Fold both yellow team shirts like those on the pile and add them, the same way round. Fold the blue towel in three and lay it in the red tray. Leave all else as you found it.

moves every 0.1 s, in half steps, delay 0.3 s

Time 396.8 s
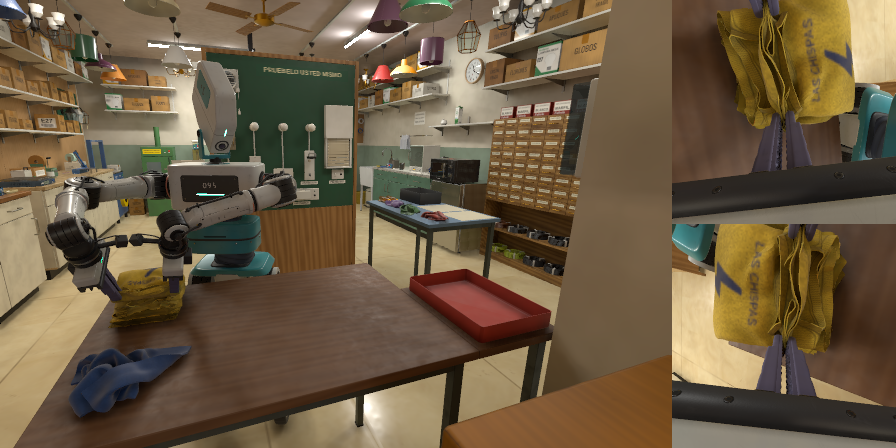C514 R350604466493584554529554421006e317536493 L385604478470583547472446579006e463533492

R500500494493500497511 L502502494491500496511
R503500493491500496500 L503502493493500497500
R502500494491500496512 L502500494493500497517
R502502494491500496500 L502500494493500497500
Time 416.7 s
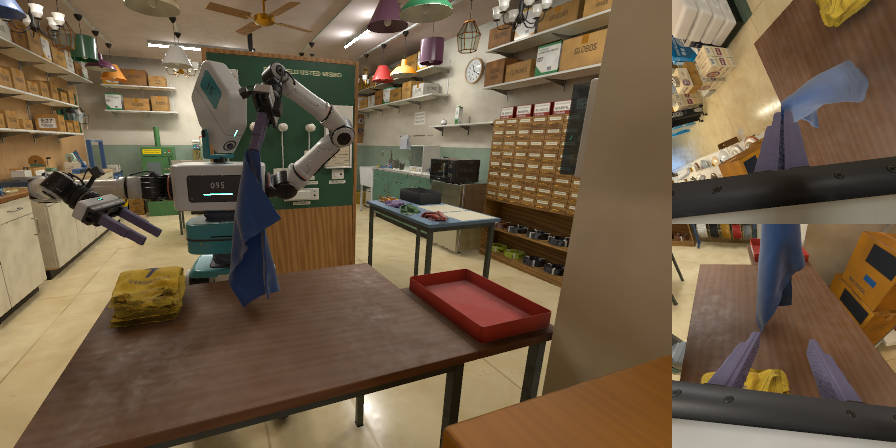C514 R377562471585552500500500400068e266537523 L448505483486581443501557582003e509489559

hold
hold
hold
hold
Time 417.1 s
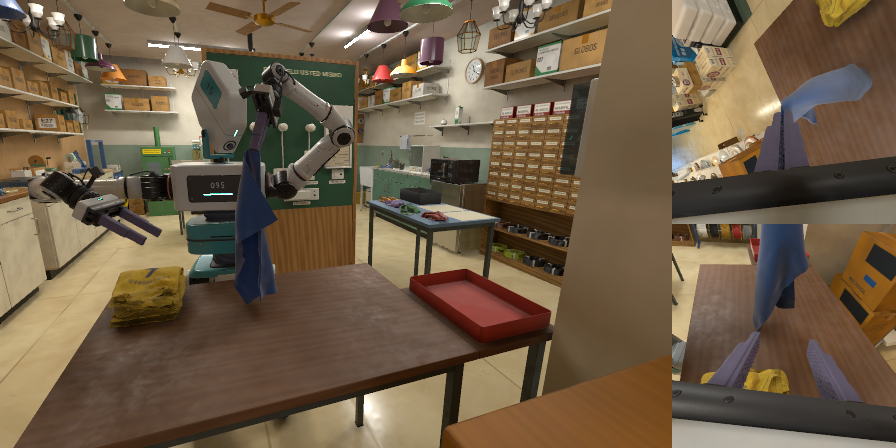C514 R377562471585552500500500400068e266537523 L448505483486581443501557582003e509489559

hold
hold
hold
hold
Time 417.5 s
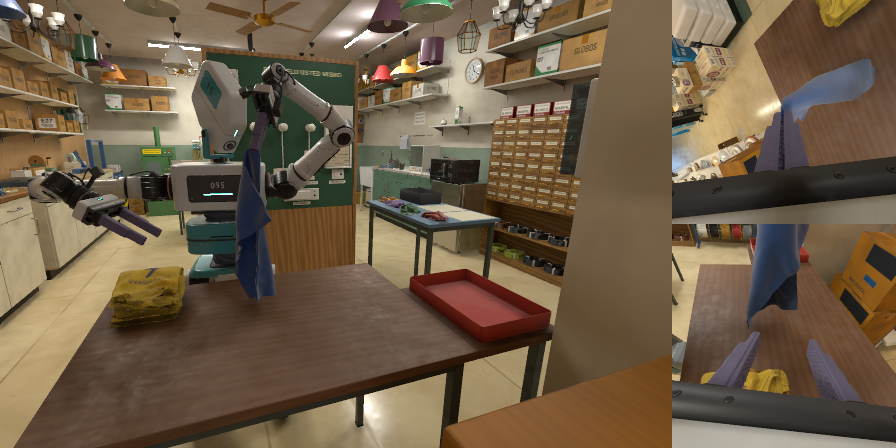C514 R377562471585552500500500400068e266537523 L448505483486581443501557582003e509489559

hold
hold
hold
hold
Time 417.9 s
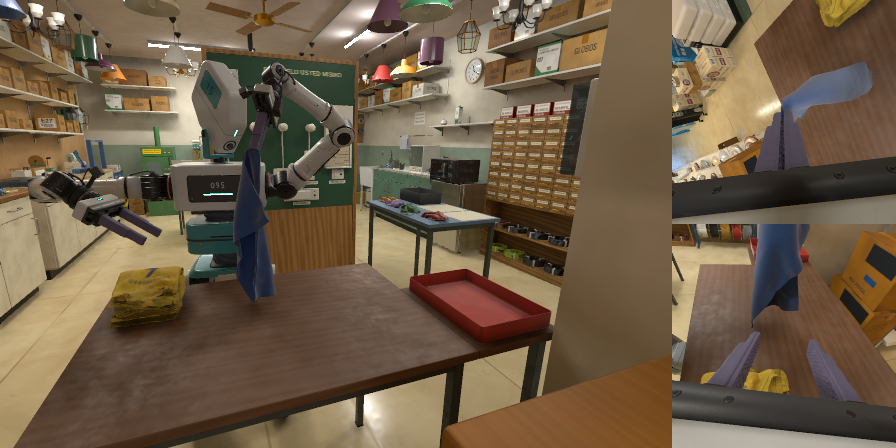C514 R377562471585552500500500400068e266537523 L448505483486581443501557582003e509489559

hold
hold
hold
hold
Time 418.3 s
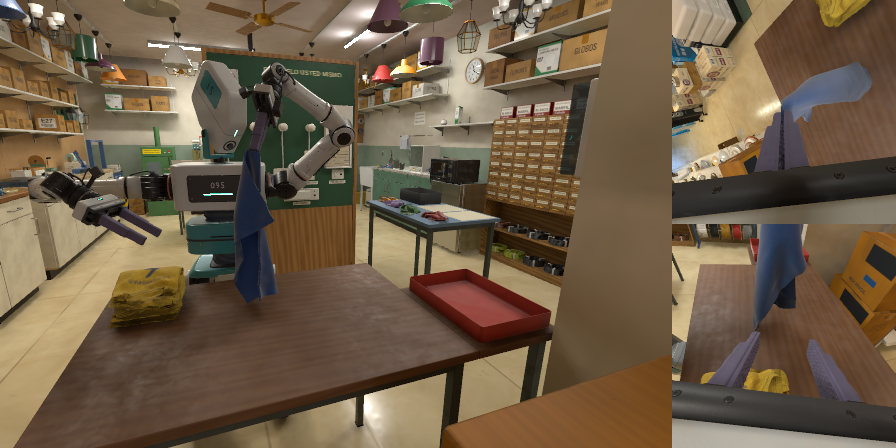C514 R377562471585552500500500400068e266537523 L448505483486581443501557582003e509489559

hold
hold
hold
hold
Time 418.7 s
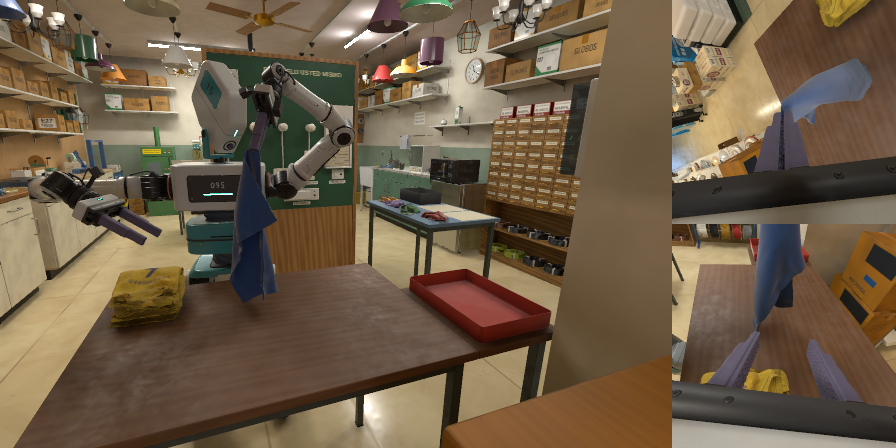C514 R377562471585552500500500400068e266537523 L448505483486581443501557582003e509489559

hold
hold
hold
hold
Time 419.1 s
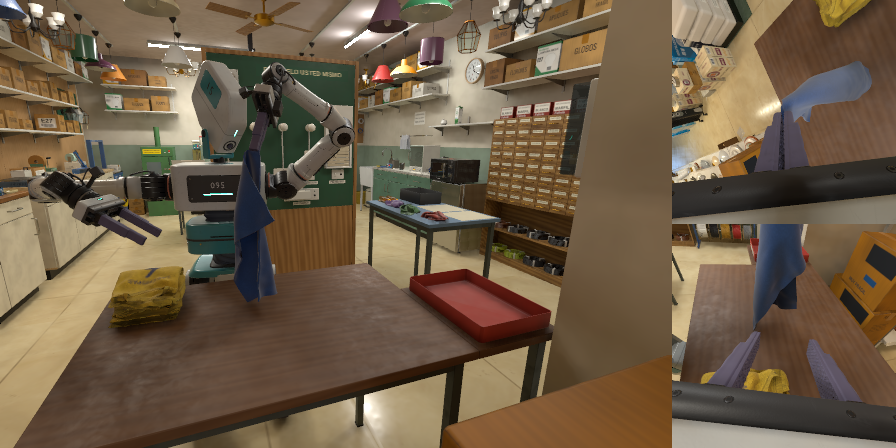C514 R377562471585552500500500400068e266537523 L448505483486581443501557582003e509489559

hold
hold
hold
hold
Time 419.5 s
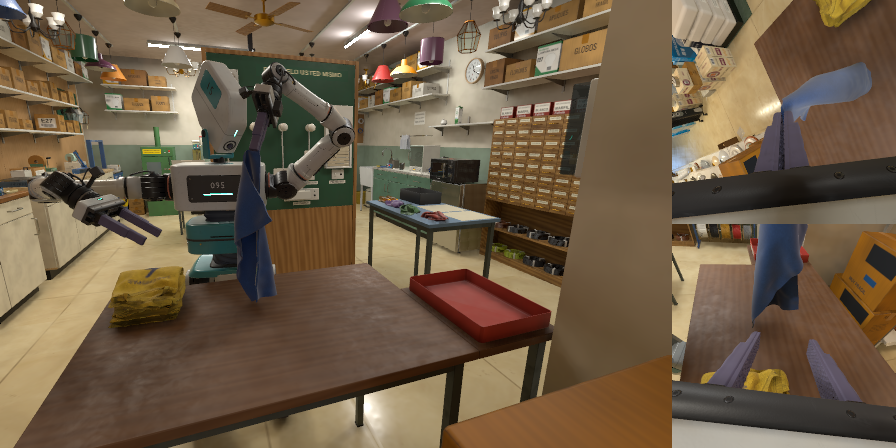C514 R377562471585552500500500400068e266537523 L448505483486581443501557582003e509489559

hold
hold
hold
hold
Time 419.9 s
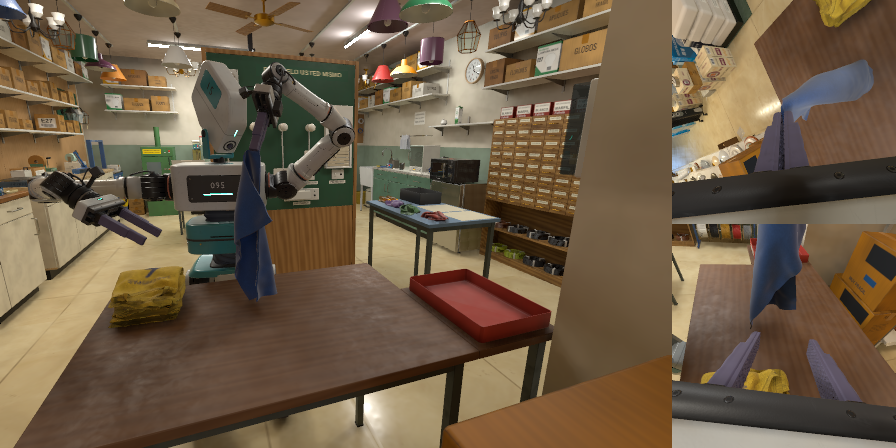C514 R377562471585552500500500400068e266537523 L448505483486581443501557582003e509489559

hold
hold
hold
hold
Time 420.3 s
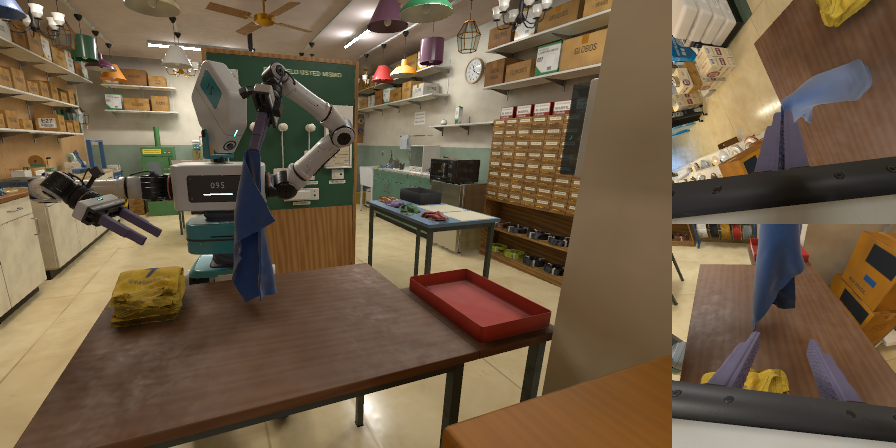C514 R377562471585552500500500400068e266537523 L448505483486581443501557582003e509489559

hold
hold
hold
hold
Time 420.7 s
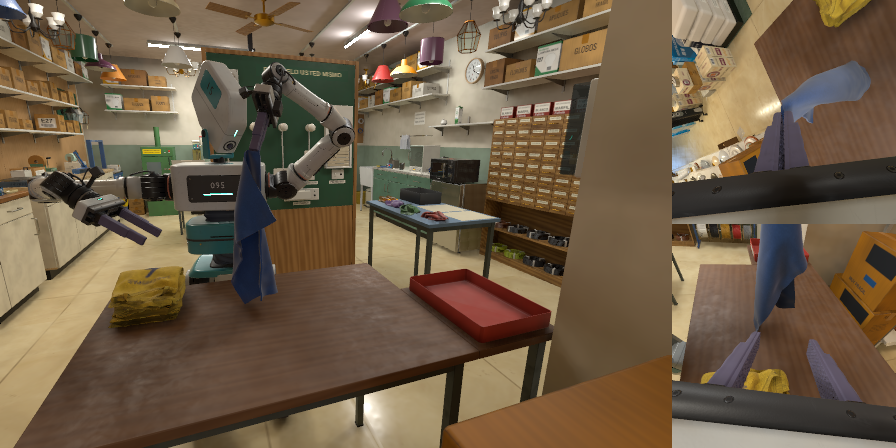C514 R377562471585552500500500400068e266537523 L448505483486581443501557582003e509489559

hold
hold
hold
hold
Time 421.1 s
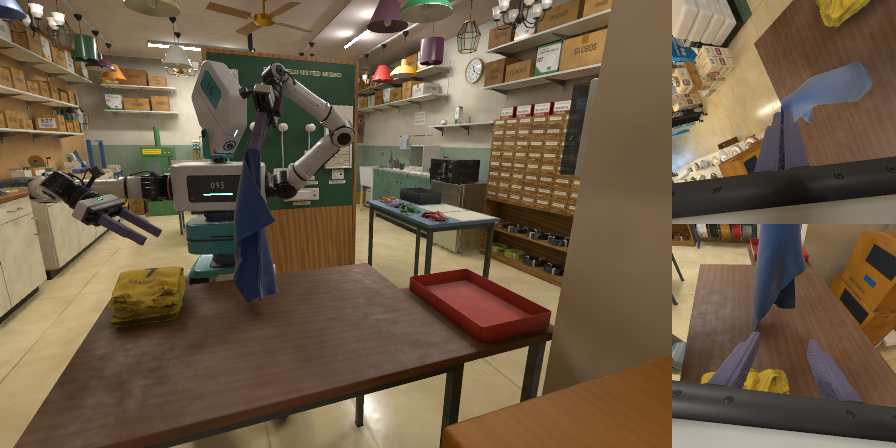C514 R377562471585552500500500400068e266537523 L448505483486581443501557582003e509489559

hold
hold
hold
hold
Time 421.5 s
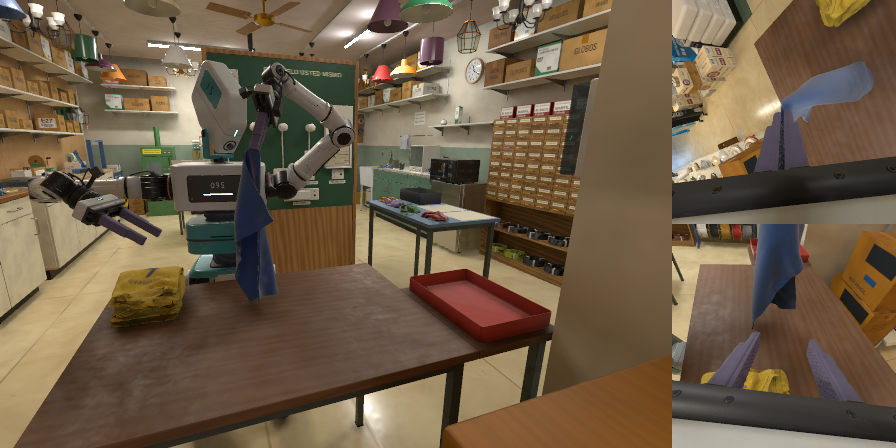C514 R377562471585552500500500400068e266537523 L448505483486581443501557582003e509489559

hold
hold
hold
hold
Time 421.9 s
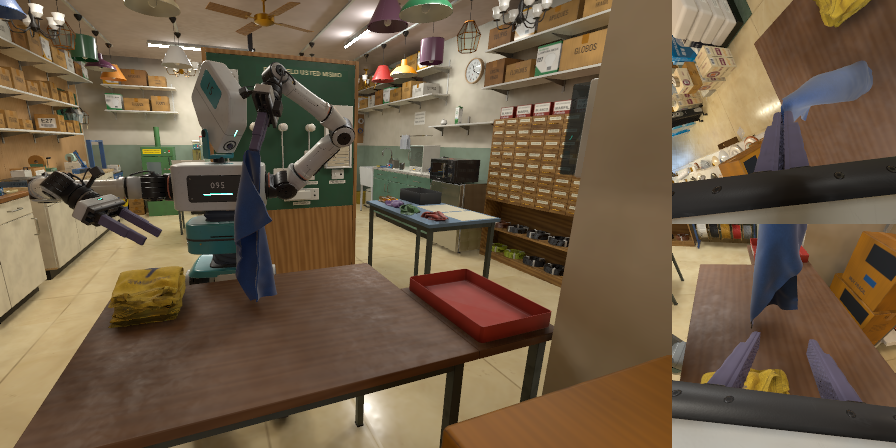C514 R377562471585552500500500400068e266537523 L448505483486581443501557582003e509489559

hold
hold
hold
hold
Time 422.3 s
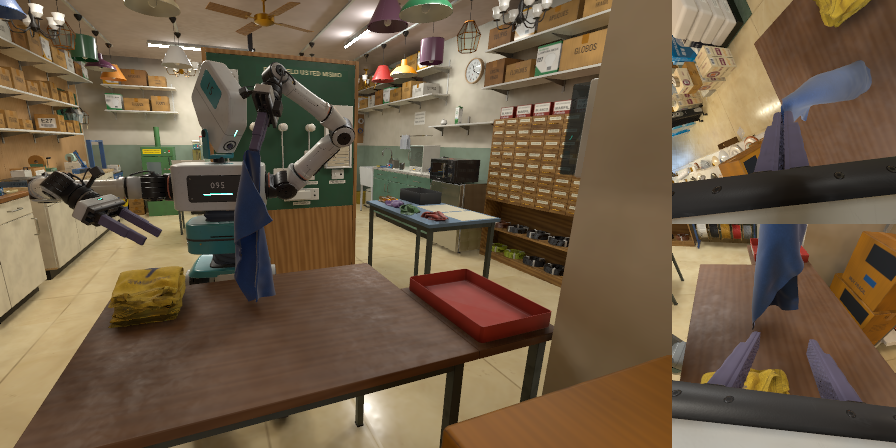C514 R377562471585552500500500400068e266537523 L448505483486581443501557582003e509489559

hold
hold
hold
hold
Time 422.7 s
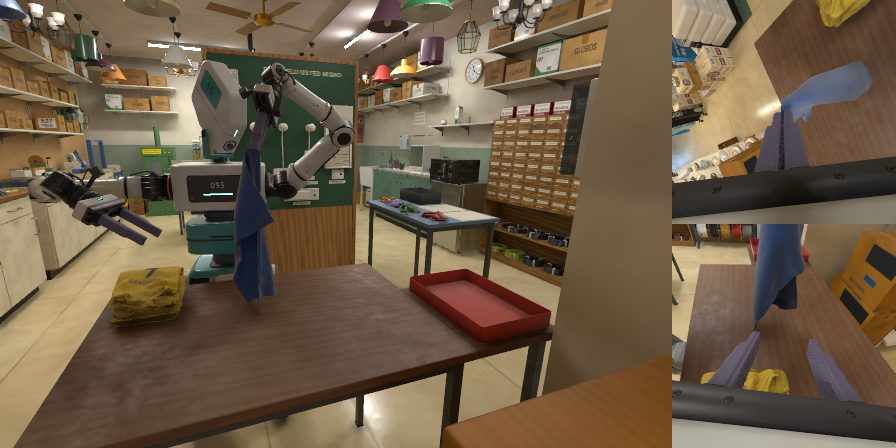C514 R377562471585552500500500400068e266537523 L448505483486581443501557582003e509489559

hold
hold
hold
hold
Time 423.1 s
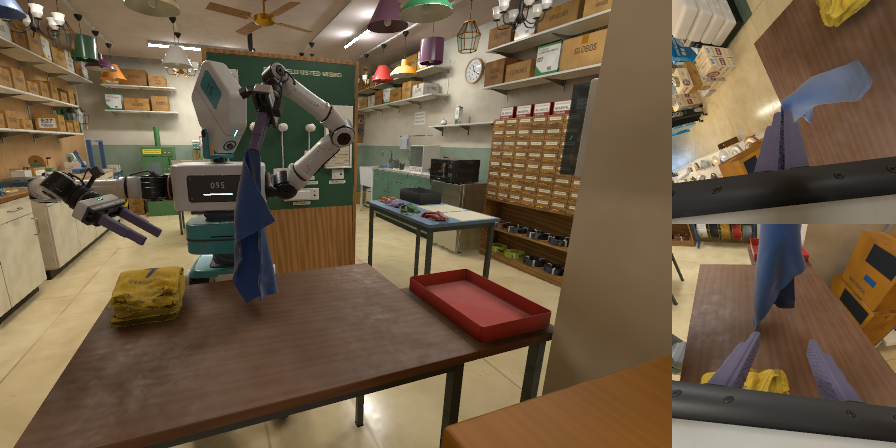C514 R377562471585552500500500400068e266537523 L448505483486581443501557582003e509489559

R502498501500496500500 L499500502500510500500
R502498501501490498500e506494489 L496500505501520498500
R506498502501488498500 L498500506503522499500
R506498502501490498500 L496500509503524499500
R507496503501490498500 L496500511503524499500
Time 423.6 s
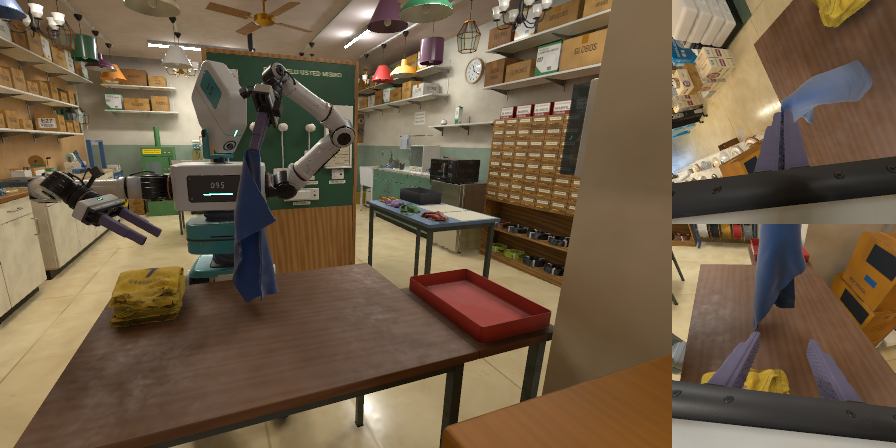C514 R378562471585552502502500400068e267536522 L447505483483581444505557582003e510490558

R510496502501490498500 L497500514503524499500
R513494500501488498500 L498500516503522499500
R513494500501488498500 L498500516503522499500
R515494501501490498500 L497498518503524499500
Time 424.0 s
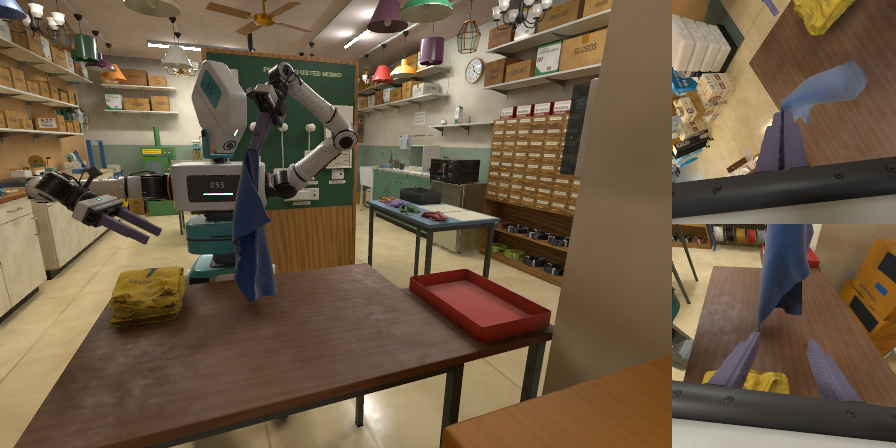C514 R379562472586551508509500400068e268536519 L447505485476582449518556581003e511492557

R516494502501490498500 L497500520503524499500e505504504
R517492500501490498500 L497500520503522499500
R519492501501490498500 L498498523503522499500
R520492499501490498500 L498500523503524499500
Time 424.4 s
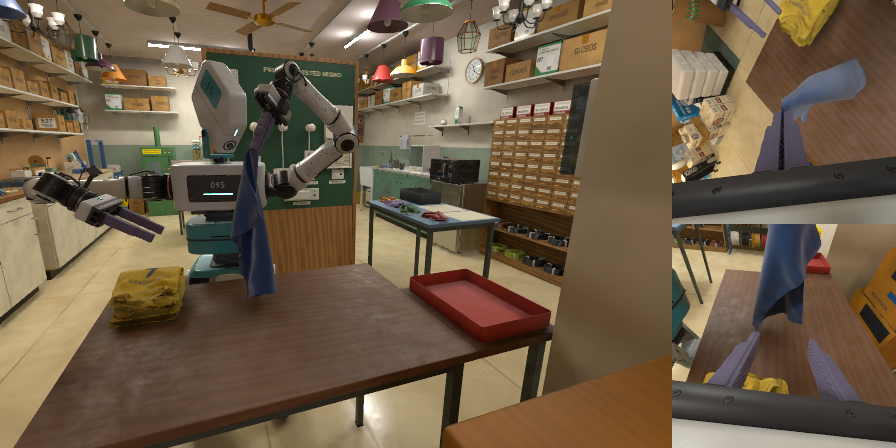C514 R382560472585550517519500402068e272536513 L446505489467584456534554577003e513495557

R522492500501490498497 L498500523503524499500
R522490500501490498500 L498500523503522499500
R522490500501490498500 L497500525503522497500
R522490500501488498500 L497500525501524496500
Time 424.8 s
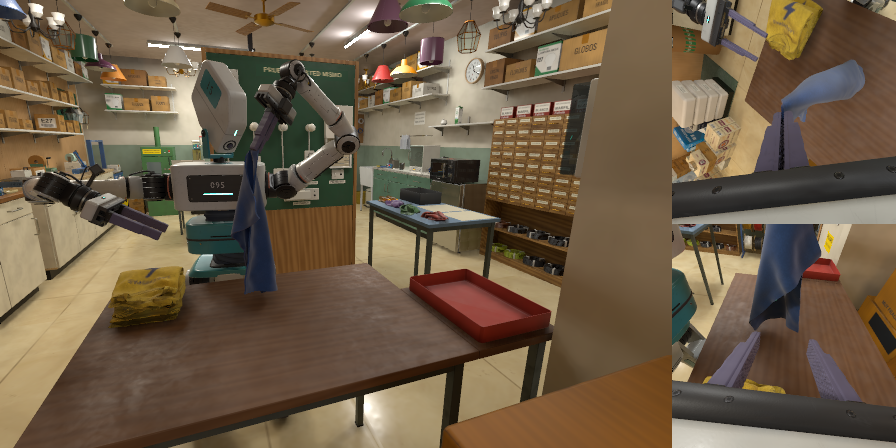C514 R386558472584548524527501404068e277535507 L446504494461585464548552571003e514497556

R522492500501490498500 L498500523503524499500
R522490500501490498500 L499500521503522499500
R522490500501490498500 L498500523503524499500
R522490500501490498500e527490478 L496500522503524499500e499500497
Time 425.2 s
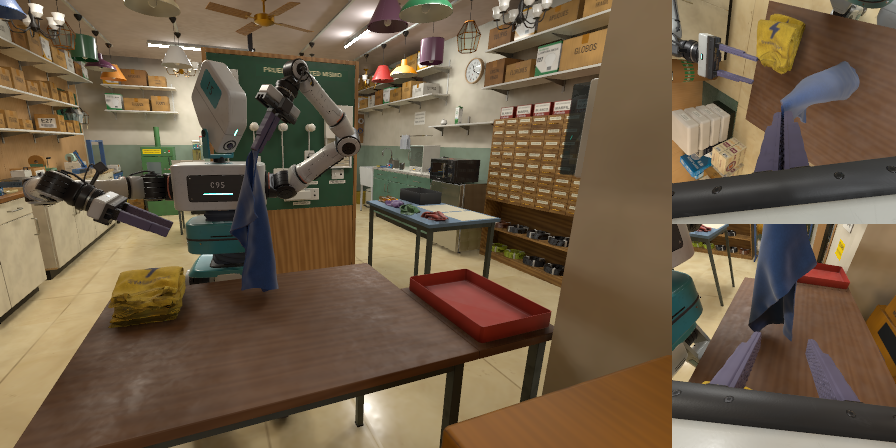C514 R391556472583547531535501406065e282535502 L445504499457586472560550562003e514498555

R522490498501490498500 L497500520503522499500
R522490498501490498500 L497500520503522499500
R522492500501490498497 L497500518503524499500
R522492500501490498500 L499500515503524499500
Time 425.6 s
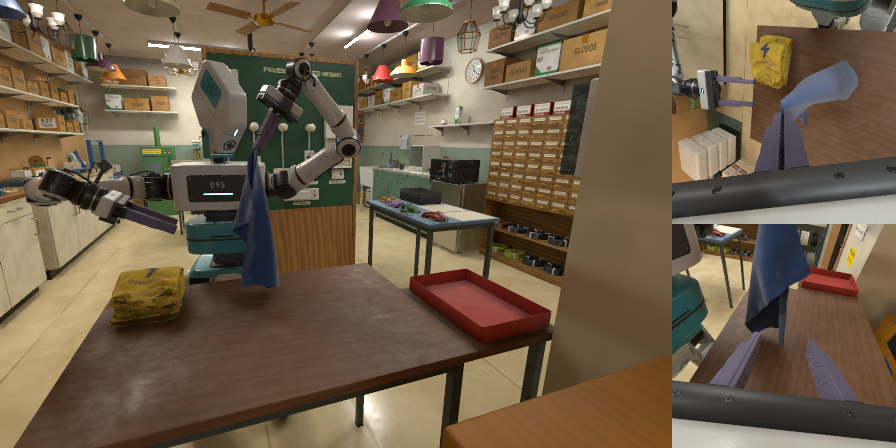C514 R396554472581546538542501409065e288533497 L445505504454587482570549552003e514498554

R519490501501488498500 L497500514503522499500
R519490501501490498500 L496502511503518499500
R518492498501490498500 L496506509501514496500
R515494499501490498500 L496510509501512496500
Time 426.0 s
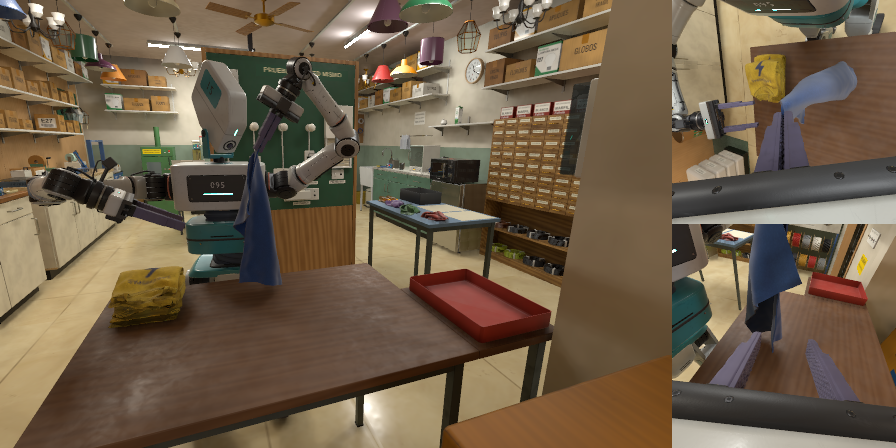C514 R400552471578545544549501413062e295533492 L444504507452587491579547540003e513499551

R515494499501490498500 L496514509501512498500
R515492501501490498500 L496516509501512498500
R515494501499490497500 L498518510501512498500
R513494500499490497500 L496518509501512498500e503504503
